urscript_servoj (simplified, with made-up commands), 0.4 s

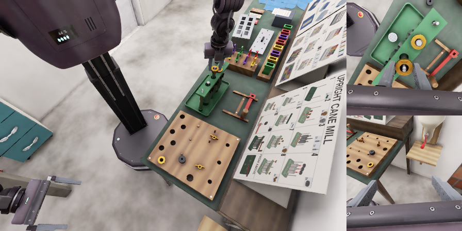R joints 49 87 -88 106 -10 23 55, 462 -283 213, 47 67 -57, 82 -57 0, 110. L joints 62 106 -89 123 -64 -8 -109, 263 448 201, 0 1 -100, 56 83 0, 35. Torso joints 829. Base. Camera 680 18 766, -47 20 -86, 53 84 -9
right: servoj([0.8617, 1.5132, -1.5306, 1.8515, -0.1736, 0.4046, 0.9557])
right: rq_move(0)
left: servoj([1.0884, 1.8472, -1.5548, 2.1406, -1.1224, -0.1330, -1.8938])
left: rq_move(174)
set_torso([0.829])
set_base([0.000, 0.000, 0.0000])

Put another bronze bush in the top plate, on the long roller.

left: servoj([1.0724, 1.8308, -1.5737, 2.1242, -1.0903, -0.1459, -1.9004])
left: rq_move(200)
